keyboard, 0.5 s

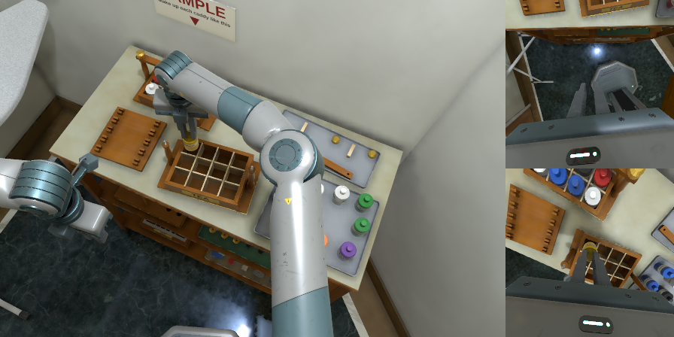R -141 953 556, 0 100 0, 100 0 -7, 14. L -302 840 238, 0 100 0, 96 0 -29, 17. Base. Camera 1087, 3 90 43, 100 -3 0

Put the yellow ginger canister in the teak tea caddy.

R> d1 f40 x14
